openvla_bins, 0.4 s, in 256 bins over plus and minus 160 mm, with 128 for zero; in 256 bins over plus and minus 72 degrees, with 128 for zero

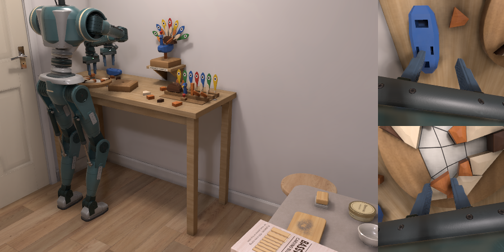R -681 -374 2591, 0 93 36, -62 28 -73, 36. L -593 -460 2736, -1 94 35, -75 23 -62, 56. Base. Camera 643, 0 -93 -36

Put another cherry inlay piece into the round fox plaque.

129 135 132 128 129 128 77 128 128 128 128 128 128 130 128 128 128
